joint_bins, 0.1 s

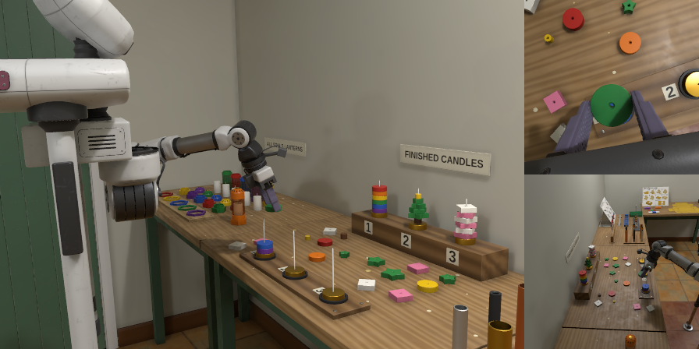R joints -92 95 73 130 89 83 -40, 638 159 163, 37 0 -93, 1 -100 0, 47. Torso joints 581. Base. Camera 161 -1128 483, 32 93 -17, 94 -33 -3

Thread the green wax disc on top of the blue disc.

123 127 127 133 128 128 128 95 128 128 128 128
